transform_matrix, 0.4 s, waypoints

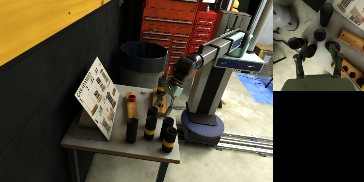R 798 -534 183, 31 -32 -89, -75 -66 -2, 68. Camera 1521 -625 731, -84 -5 -54, -12 99 9
matrix: 0.587 -0.748 0.310 0.798 -0.674 -0.663 -0.324 -0.534 0.448 -0.019 -0.894 0.183; gripper: 0.068

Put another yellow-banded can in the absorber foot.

matrix: 0.652 -0.665 0.364 0.816 -0.581 -0.747 -0.324 -0.564 0.487 0.000 -0.873 0.181; gripper: 0.071
